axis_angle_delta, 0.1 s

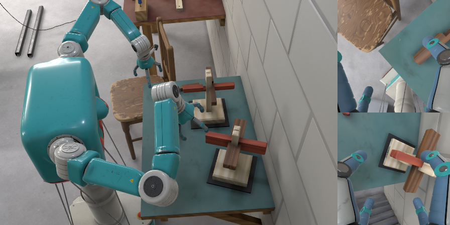R 467 -182 309, 41 9 -91, 59 -78 18, 105, tips 0 -59 123, 59 0 124, 0 59 123, -59 0 123. L 364 368 115, 7 21 -97, 99 -9 6, 112, tips 0 63 123, 96 0 108, 0 -63 123, -95 0 109. Base. Camera 304 -964 1252, 7 67 -74, 98 -19 -8

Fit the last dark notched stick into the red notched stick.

right position: 0.1 0.0 0.0; gripper: 10.5; thumb: 0.0 0.1 0.0; index: 0.0 0.0 0.0; middle: 0.0 0.0 0.0; ring: 0.0 0.0 0.0
left position: 2.8 -3.0 -0.6; rotation: -0.29 -0.86 -0.41 0.1; gripper: 11.2; thumb: 0.0 0.0 0.0; index: 0.0 0.0 0.0; middle: 0.0 0.0 0.0; ring: -0.2 0.0 -0.1
base: 0.0 0.0 0.0
